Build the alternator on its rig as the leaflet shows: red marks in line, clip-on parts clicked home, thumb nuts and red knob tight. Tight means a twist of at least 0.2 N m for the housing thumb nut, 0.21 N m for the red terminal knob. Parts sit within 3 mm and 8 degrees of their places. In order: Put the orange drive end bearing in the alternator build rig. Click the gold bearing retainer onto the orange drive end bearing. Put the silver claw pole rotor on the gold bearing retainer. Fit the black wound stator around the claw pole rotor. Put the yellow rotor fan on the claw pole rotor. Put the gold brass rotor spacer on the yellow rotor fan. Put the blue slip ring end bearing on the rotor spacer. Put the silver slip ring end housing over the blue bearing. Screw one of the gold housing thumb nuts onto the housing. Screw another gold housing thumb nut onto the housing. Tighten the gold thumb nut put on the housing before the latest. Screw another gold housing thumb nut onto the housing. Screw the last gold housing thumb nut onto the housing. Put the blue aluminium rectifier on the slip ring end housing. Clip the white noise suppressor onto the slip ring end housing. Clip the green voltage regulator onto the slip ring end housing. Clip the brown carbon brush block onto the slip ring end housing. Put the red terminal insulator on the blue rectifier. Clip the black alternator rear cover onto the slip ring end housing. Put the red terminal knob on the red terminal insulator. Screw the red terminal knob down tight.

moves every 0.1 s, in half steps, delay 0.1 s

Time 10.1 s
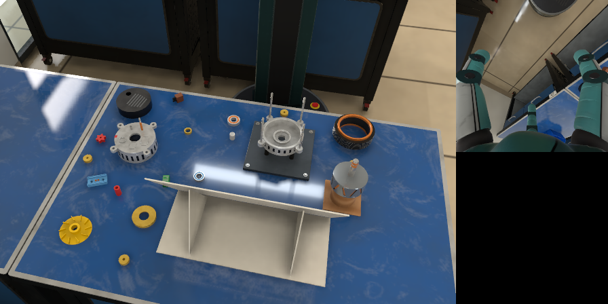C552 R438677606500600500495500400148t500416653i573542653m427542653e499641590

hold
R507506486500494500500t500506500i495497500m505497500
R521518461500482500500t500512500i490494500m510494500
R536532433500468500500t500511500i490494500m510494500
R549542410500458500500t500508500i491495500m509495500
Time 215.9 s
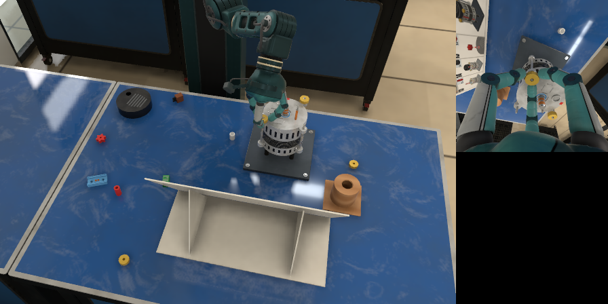C552 R521704437500600501527499596025t500479652i519511652m483510652e496669507

R498500499498434499500t500508497i490494496m509495495
R498500499498482499500t500508497i490494495m509495495
R498498499500542500500
R500498500500588500500i491495496
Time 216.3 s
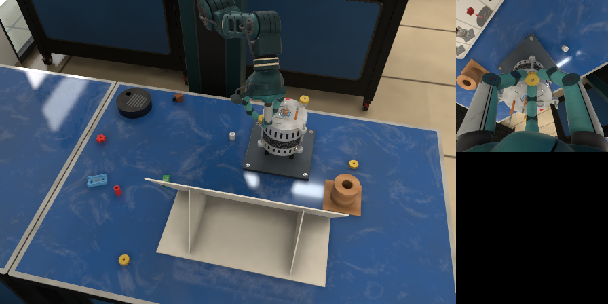C552 R521704437500600500492500600021t500481651i517510651m484509651e492672509

R500500500500610500500
R500498500500614500500
R500498500500614500500
R500498500502608501500t500505498i494496497m506496497
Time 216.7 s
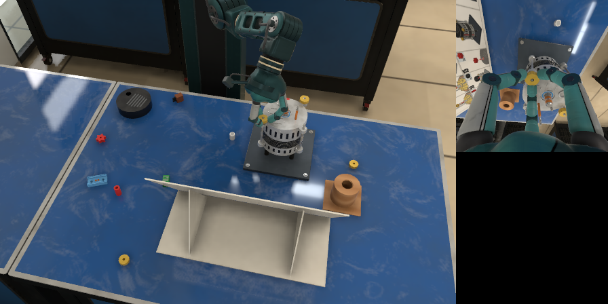C552 R521704437501600500565500576021t500481652i517510651m485509651e498668505

R500498500502568501500t500502499i498499499m502499499
R500498500499518502500t500499500i501500500m499500500
R502498501500456500500t500499500m499501500
R501500503500410500500
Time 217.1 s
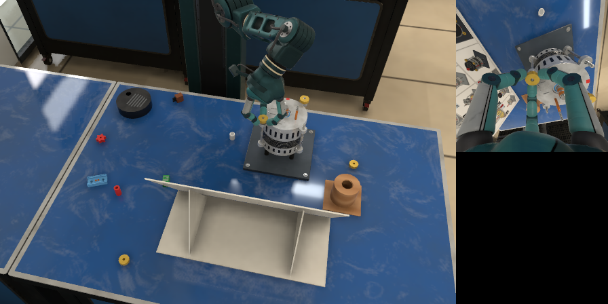C552 R521704437500600500588500548024t500480652i518511652m484509651e503662499

R499500502500390500500
R497500501500386500500t500499500i502501501m500500501
R498500499500386500500t500501500i499500500
R498500499498394499500t500504498i495497498m504497498
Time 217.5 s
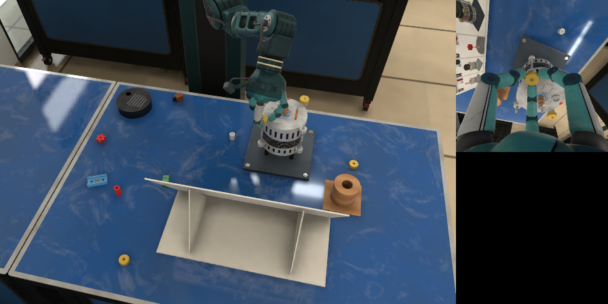C552 R521704437500600501527499596026t500479652i519511652m483510652e496669507

R498500499498434499500t500508497i490494496m509495496
R500500500498484499500t500508497i490494495m510494495
R500500500500542500500i491495496
R500500500501588498500t500506498
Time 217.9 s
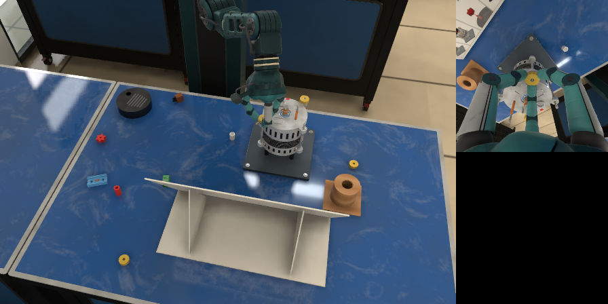C552 R521704437500600500493500600021t500481651i517510651m484509651e492672509

R500500500500610500500
R500500500500614500500
R500500500500614500500m508495496
R500500500502608501500
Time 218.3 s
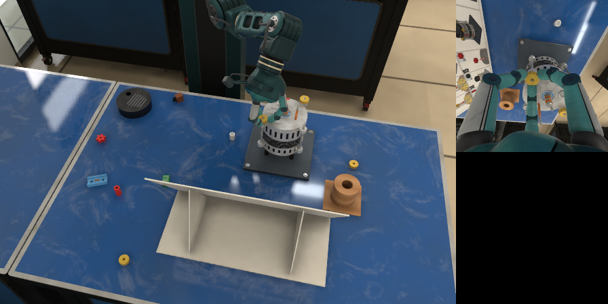C552 R521704437501600500557500582021t500481651i517510651m484509651e498668505

R500500500501568503500
R500498500501526503500
R500498500500504500500
hold
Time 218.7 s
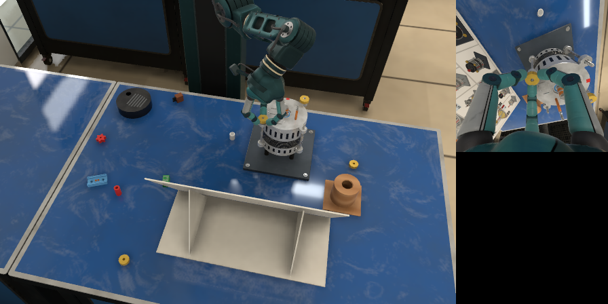C552 R521704437499600500590501543021t500481652i517510651m484509651e503662499

R500500500t500505498i493496497m506496497
Rt500502499i498499499m502499499
R502500501500490500500t500499500i501500500m499500500
R502500501500452500500t500499500i501501500m499501500
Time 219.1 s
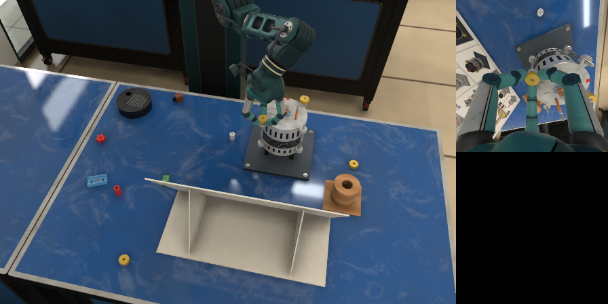C552 R521704437500600500590500544022t500481652i517510652m484509652e503662499

R502500501500412500500t500499500
R499500502500392500500
R497500501500386500500t500499501i501501501m501500501
R497500501500386500500t500501500i499499500m501500500
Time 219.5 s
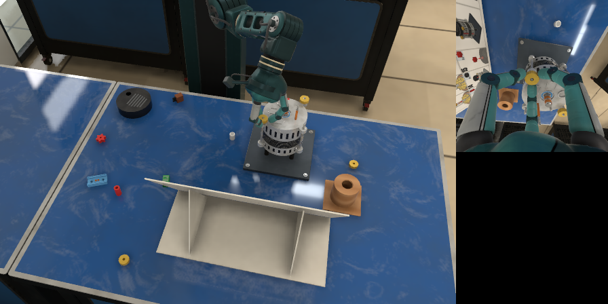C552 R521704437500600500556500583025t500479652i519511652m483510652e499668505

R498500499498394499500t500505498i494497498m505497498
R498500499498434499500t500509496i489494495m510494495
R498500499498482499500m510494495
R500500500501542498500
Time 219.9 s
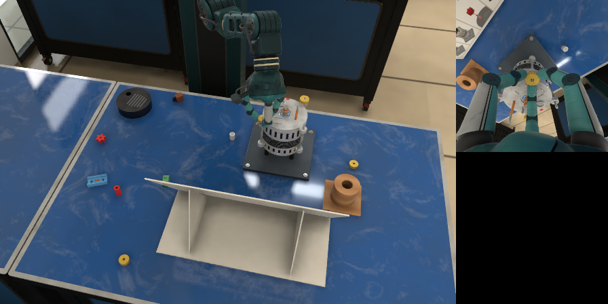C552 R521704437500600500489500599022t500481651i517510652m484509652e492672509

R500500500501590498500
R500500500500612500500i491495496
R500500500501614503500
R500500500502614501500
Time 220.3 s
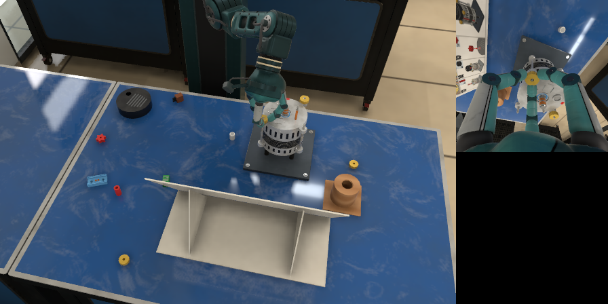C552 R521704437501600500549500587021t500481651i517510651m485509651e496669507

R500500500500606500500t500505498i493496497m507496497
R500498500499568502500t500502499i498499499m502499499
R500498500501518503500t500499500i501500500m499500500
R502500501502456501500t500499500m499501500
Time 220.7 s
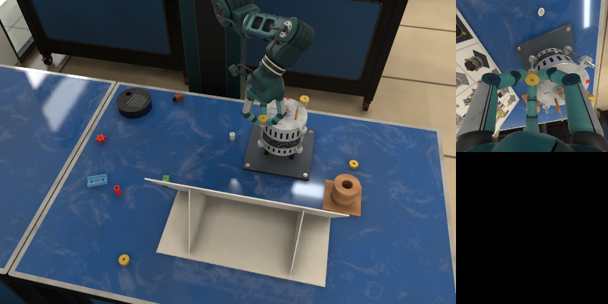C552 R521704437500600500590500544022t500481651i517510652m484509652e503663500

R502500501501410498500
R499500502500390500500
R497500501498386499500t500498501i501501501m501499501
R498500499498386499500t500501500i498499500m501499500
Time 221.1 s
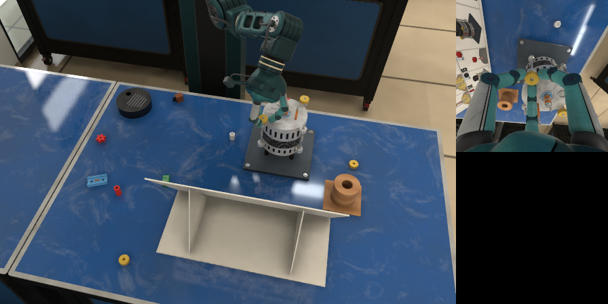C552 R521704437500600501546500589024t500479652i518510652m483510652e499667505

R498500499498394499500t500504498i494497497m506497497
R498500499498434499500t500509497i489494495m510494495
R498500499500484500500
R500500500500542500500
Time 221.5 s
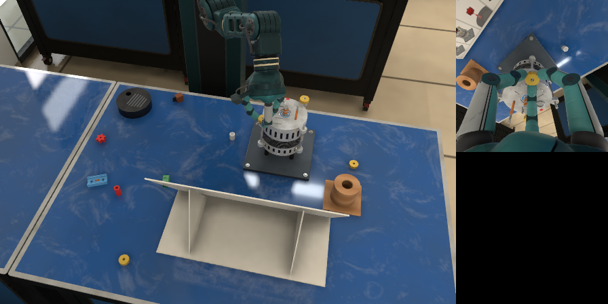C552 R521704437500600500488500599021t500481651i517510651m484509652e492672509

R500500500501588498500
R500500500500610500500
R500500500500616500500
R500500500500614500500
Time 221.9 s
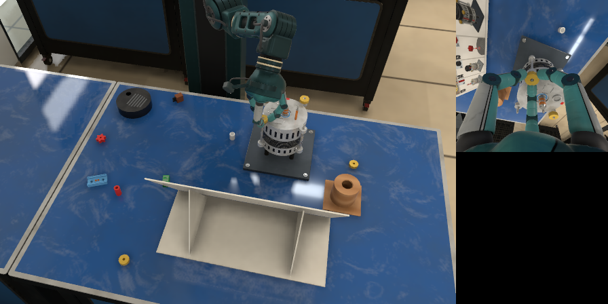C552 R521704437500600500539500592021t500481652i517510651m485509652e496669507

R500500500502606501500t500505498i493496497m507496497
R500498500501568503500t500502499i498499499m502499499
R500498500499518502500t500499500i501500500m499500500
R500500500500456500500t500498500
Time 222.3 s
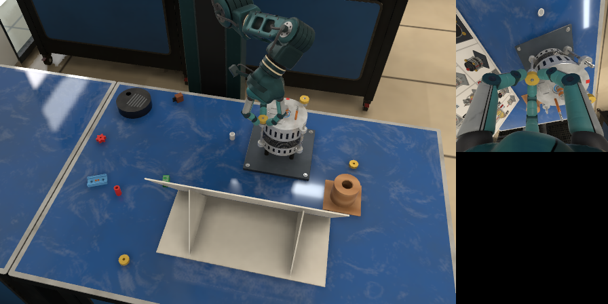C552 R521704437500600500590500544022t500481652i517510652m484509652e503662499

R502500501501410498500i501500500m499500500
R499500502500390500500
R497500501500386500500t500499501i501501501m501499501
R498500499500386500500t500502499i498499499m502499499
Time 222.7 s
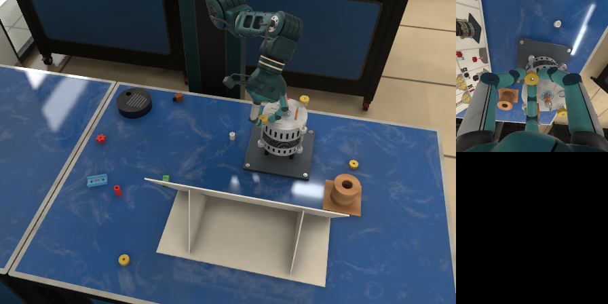C552 R521704437500600500546500589025t500478652i518511652m483510652e498668505

R498500499498394499500t500505498i493496497m507496497
R498500499498434499500t500508497i489494495m510494495
R498500499498482499500m510494495
R500500500501542498500
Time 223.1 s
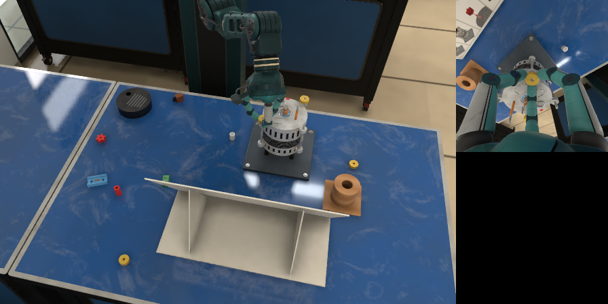C552 R521704437499600500488500599021t500481651i517510651m484509652e492672509

R500500500501588498500
R500500500500612500500
R500500500499616502500
R500500500501614503500
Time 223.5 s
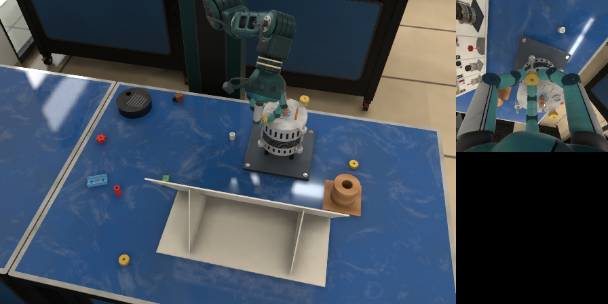C552 R521705437501600500549500587021t500481651i516510651m485509652e496669507

R500498500502606501500
R500498500500568500500
hold
R500498500500504500500t500504498i493496497m507496496
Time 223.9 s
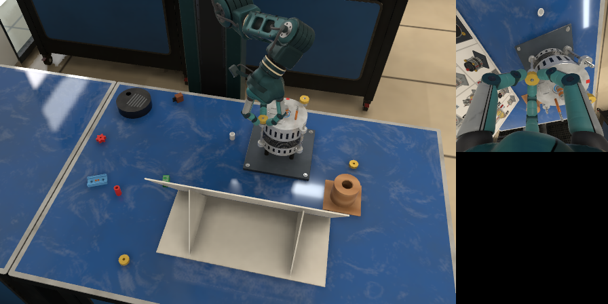C552 R521705437500600500590500543021t500481651i517510651m485509652e503662499

Rt500503499i495497498m506497497
hold
Rt500502499i496498498m505497498
Rt500501499i498499499m502499499
R500500500500490500500t500499500i500500499m499500500
R500500500500452500500t500499500i501500500m499501500
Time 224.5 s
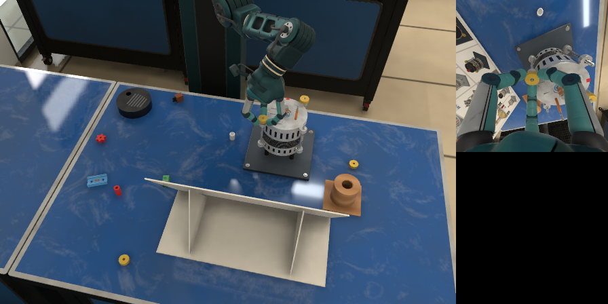C552 R521704437500600500590500543022t500480651i517510652m484509652e503662499

R499500502500412500500
R499500502500390500500
R499500502500386500500t500501501i501501501m501499501
R497500501498386499500t500503501m502499501
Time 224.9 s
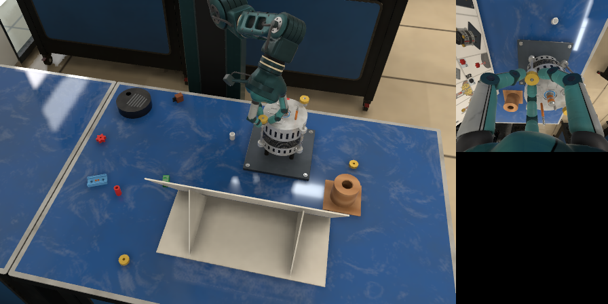C552 R521704437500600501564500577025t500479652i518511652m483510652e498668505

R498500499498394499500t500501500i498499499m502499499
R498500499498434499500t500503498i494496497m506497497
R500500500500484500500t500506496i490494495m510494494
R499500502501542498500t500505497i491495496m509495495
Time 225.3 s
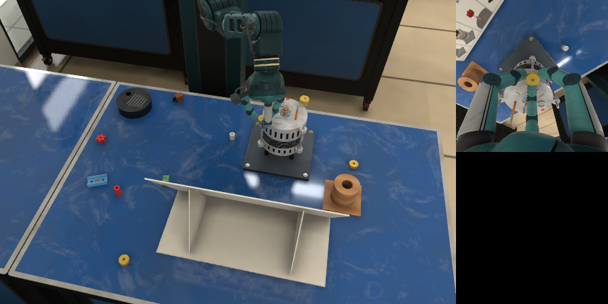C552 R521704437500600500489500599023t500480652i518511652m484510652e492672509

R499500502501588498500t500502499i494496498m506496497
R500500500500610500500t500503499i494497498
R500500500499616502500t500504498i493496497m507496496
R500500500499614502500t500505498m508495496
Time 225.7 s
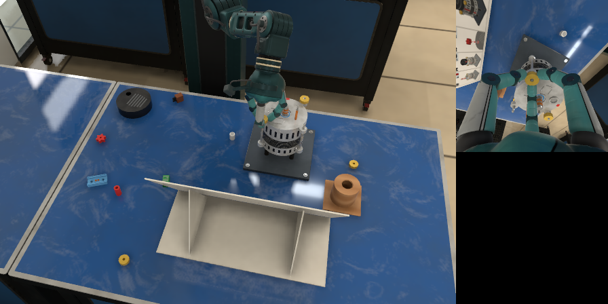C552 R521705437501600500539499592021t500480651i517510652m484509652e496669507

R500498500502606501500t500504498i494496497m507496496
R500498500502568501500t500501499i498499499m502499499
R500498500500518500500t500499500i501500500m499500500
R500498500500456500500i501501500m499501500
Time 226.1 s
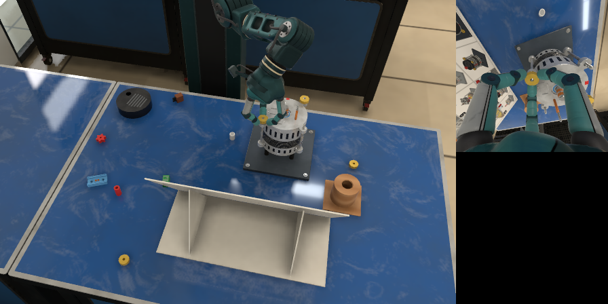C552 R521705437500600500589500545022t500480651i517510651m484509652e503662499

R500500500500410500500t500499500
R499500502500390500500
R499500502500386500500t500500501i501501501m501499501
R498500499500386500500t500502501m502499501
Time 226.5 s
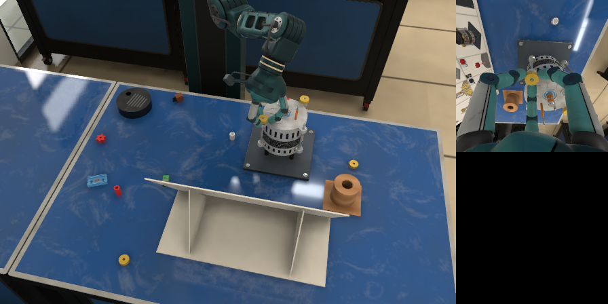C552 R521704437500600501555500583025t500479651i518511652m483510652e498668505

R498500499498394499500t500499501i499500500m501499500
R498500499498434499500t500504499i493496498m506496497
R499500502498484499500t500507497i489494495m510494494
R500500500501542498500t500508497i489493495m511493494
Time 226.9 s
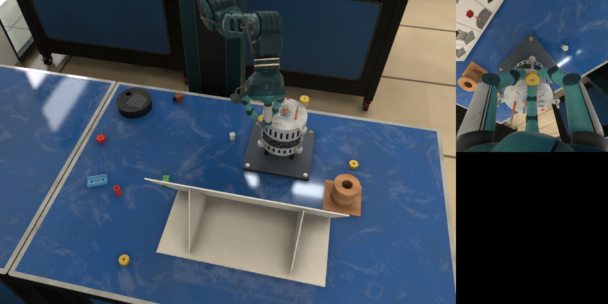C552 R521704437499600500489500599024t500479652i518511652m483510653e492672509

R500500500501588498500t500503498i493496496m508496496
R500500500500610500500t500504498i493496497
R500500500500614500500i492495496m509495496
R500500500500614500500t500506497i491495496m510494495
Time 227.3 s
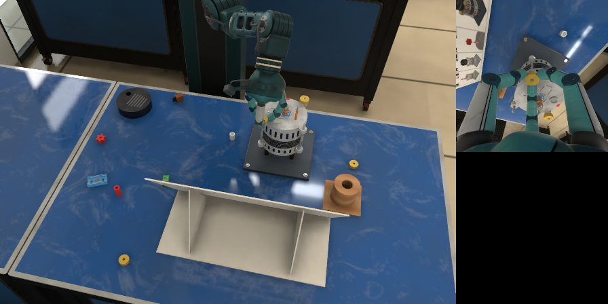C552 R521705437500600500529500596021t500481652i517510652m484509652e496669507

R500498500501608503500t500505498i493496497m508495496
R500498500501568503500t500502499i498499499m502499499
R500498500500516500500t500499500i501500500m499500500
R500498500500456500500t500498500i501501500m499501500
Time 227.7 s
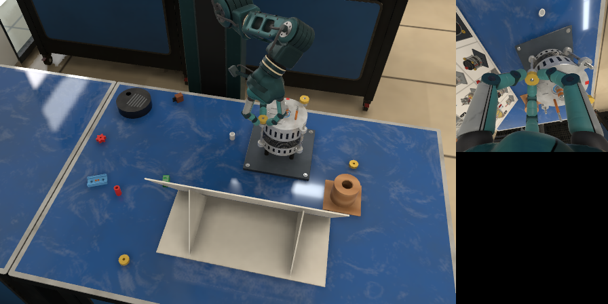C552 R521705437500600500589500545022t500481651i517510652m484509652e503662499

R500500500500412500500
R499500502500390500500
R499500502500386500500t500501501i501501500m502499500
R498500499500386500500t500503501
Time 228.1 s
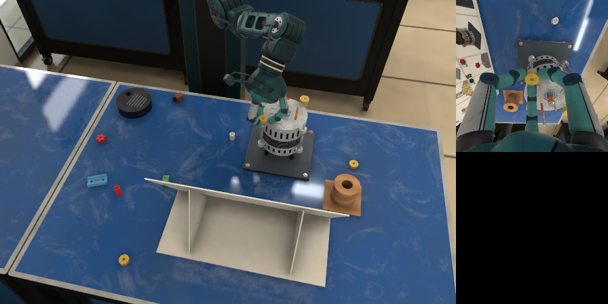C552 R521704437500600500555500583025t500478651i518511652m483510652e498668505

R498500499498394499500m499500501
R498500499498434499500t500501500i499499500m502499500
R499500502499482497500t500503498i494497498m506496497
R499500502501542498500t500506497i491495496m511494495
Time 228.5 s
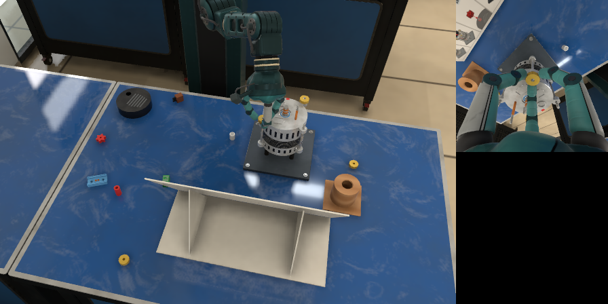C552 R521704437499600500489500599025t500480653i519511652m483510653e492672509

R499502502500588500500t500504498i493496497m508495496
R500500500500610500500t500505498
R500500500500616500500i494496497m508495495
R500500500502616501500t500507497i493496497m509494495
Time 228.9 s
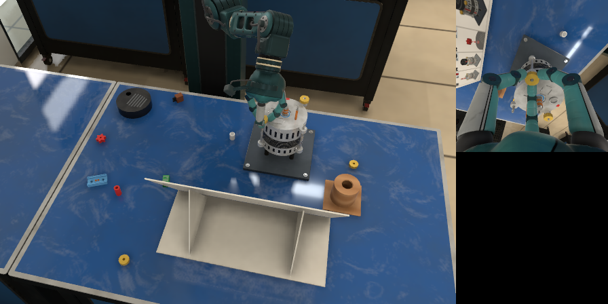C552 R521705437500600500539500592021t500481652i517510651m484509652e496669507

R500500500502606501500
R500498500499568502500i493495497
R500498500499526502500
Rt500505497i494496497m507495496
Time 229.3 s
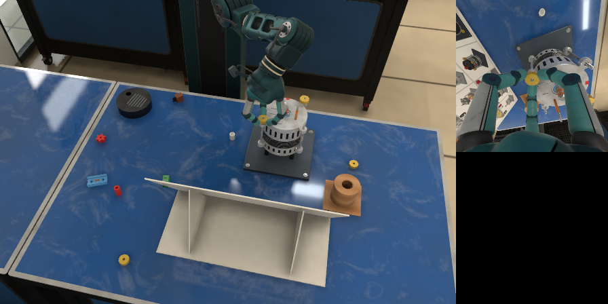C552 R521705437500600500589500545021t500481652i517510651m485509652e503663499

Rt500504498i496497498m505496497
Rt500503499i497498499m504497498
Rt500501500i499499500m502499500
R500500500500492500500t500499500i501500500m499500500
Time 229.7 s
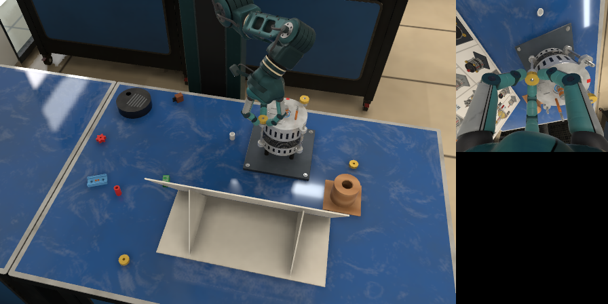C552 R521705437500600500590500543022t500480652i517510651m484509652e503662499

R500500500501452498500
R500500500501410498500t500499500i501500500
R499500502500390500500m499500500
R499500502498386499500t500502501i501501501m502499501
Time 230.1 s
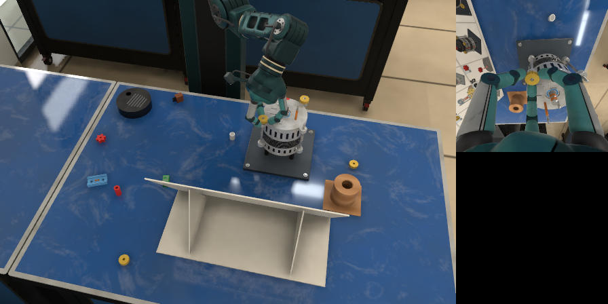C552 R521705437500600501571499570025t500479652i519511652m483510652e500666503

R497500501498386499500t500504501
R498500499498394499500t500501500i499499500m501499500
R498500499498434499500t500503498i494497498m505497497
R497500501500484500500t500506496i490494495m510494494
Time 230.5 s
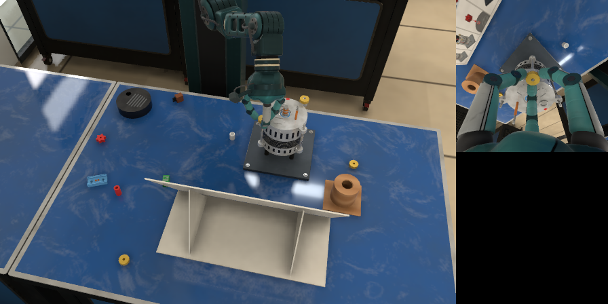C552 R521704437500600500498500600024t500480653i519511653m484510653e493671509

R499500502500544500500m509495495
R499500502500588500500m510494494
R500500500500610500500i493496497m508495496
R500500500500614500500i492495496m509495495
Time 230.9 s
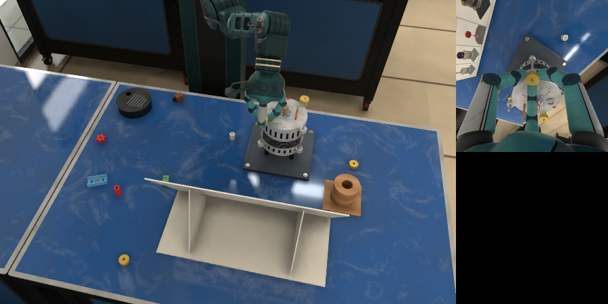C552 R521705437500600500529500596021t500481651i517510652m485509652e494671508

R500498500500616500500t500506497i491495496
R499498502502606501500t500505498i493496497m507496497
R500498500501566503500t500502499i498499499m502499499
R500498500499516502500t500499500i501500500m499500500
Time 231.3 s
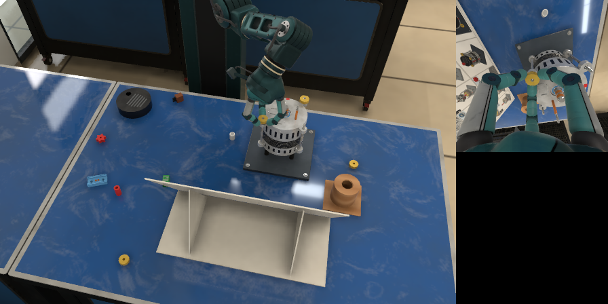C552 R521705437500600500588500547022t500481651i517510652m484509652e502664501

R501498503500458500500i501501500m499501500
R501500503501412498500t500499500
R499500502500390500500
R498500499500384500500t500498501i499499501m502499500
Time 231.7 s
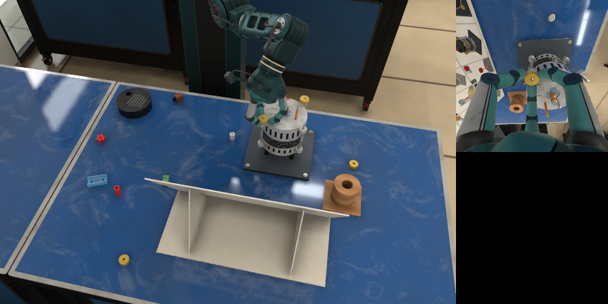C552 R521705437500600500564500577025t500479652i519511652m483510652e500666503

R498500499500386500500i497498501m500500501
R500500500498394499500
R500500500498432499500t500502500i498499499m503498499
R498500499498482499500t500506498i494496496m507496496
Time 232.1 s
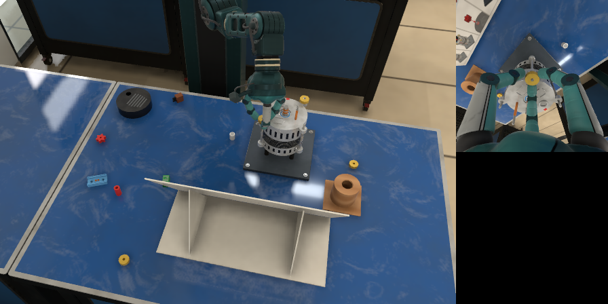C552 R521705437499600500492500600026t500477653i518510653m483510653e493671509

R498500499501542498500t500508496i490494494m511493494
R501500498501590498500t500506497i492495496m510494495
R501498498500612500500
R500498500499614502500t500506498i491495496m511494495
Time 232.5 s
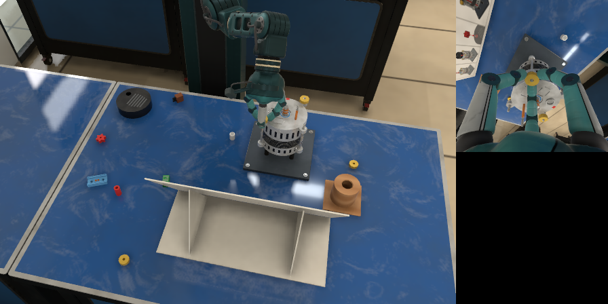C552 R521705437500600501519499598021t500481651i517510652m484509652e494670508

R500498500499614502500
R500498500499608502500t500505498i493496496m508495496
R498498499500568500500t500502499i498499499m503499499
R500498500502516501500t500499500i501500500m499500500
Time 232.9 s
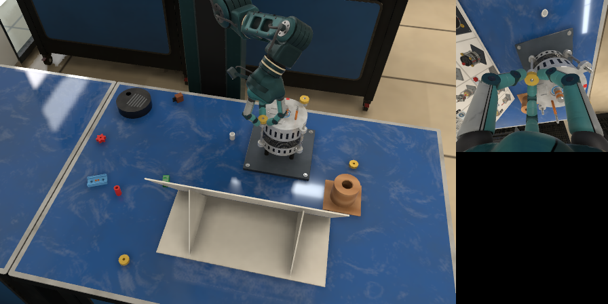C552 R521705437500600499588500547021t500480652i517510652m485509652e502664501

R500498500502456501500i501501500m499501500
R500500500500412500500t500499500
R499500502500390500500
R499500502500386500500t500499500i498499500m502499500
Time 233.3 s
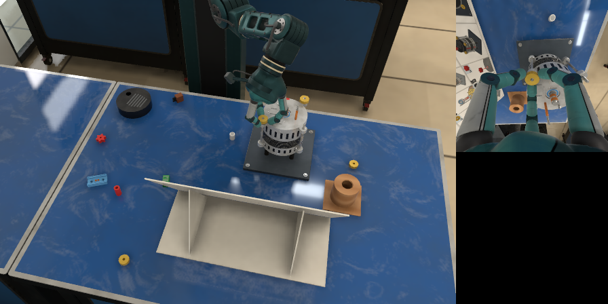C552 R521705437500600500564500577025t500479652i519511652m483510652e500666503

R498500499498386499500t500499501i496498501
R498500499498394499500i499499501m501500500
R498500499498432499500t500503499i496498498m504497498
R498500499498482499500t500507497i492495495m509495495
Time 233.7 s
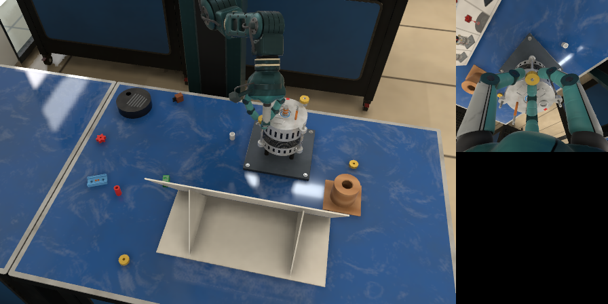C552 R521705437499600500492500600025t500478653i518510654m483510653e493671509

R500500500501542498500t500508497i490494494m511493494
R500500500501590498500
R501500498500610500500
R500500500499614502500
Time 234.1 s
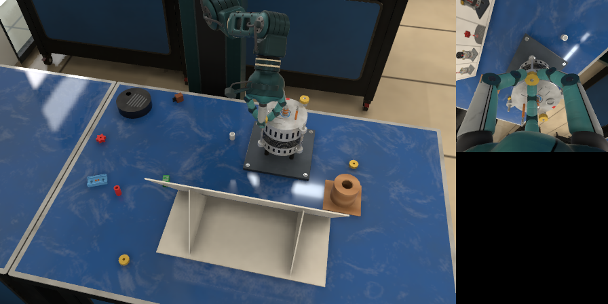C552 R521705437501600500529500596021t500481651i516510652m485509652e494671508

R500498500502614501500
R500498500502608501500
R500498500501568503500
R500498500499526502500
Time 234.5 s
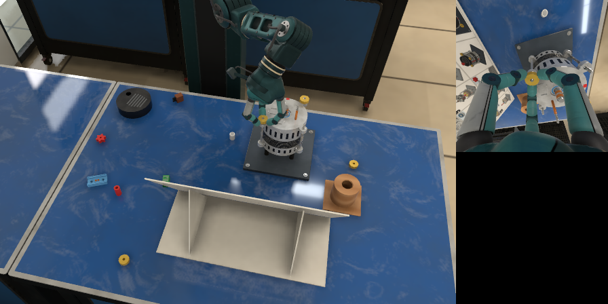C552 R521705437501600500585499553021t500481651i516510652m485509652e502664501

Rt500504498i493496496m508495496
Rt500503499i494497498m507496497
Rt500502499i496498498m505497498
Rt500501499i498499499m502499499
R500500500500490500500t500499500i500500499m500500499
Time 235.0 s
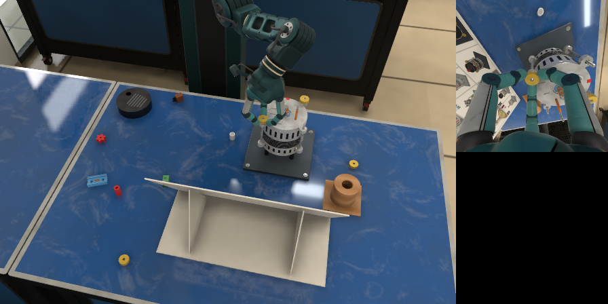C552 R521705437500600499590500543021t500481652i517510652m484509652e503662499

R500500500501452498500t500499500i501500500m499501500
R500500500501412498500t500499500
R499500502500392500500
R499500502499386502500t500498501i501500500m502499500
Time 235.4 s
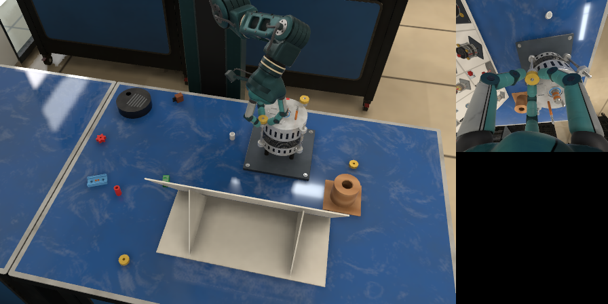C552 R521705437501600501571499570025t500479652i519511652m483510652e500666503

R497500501500386500500t500501500i497498499m503498499
R498500499498394499500t500505498i492496496m507496496
R498500499498434499500t500508497i489493495m510494495
R498500499498482499500
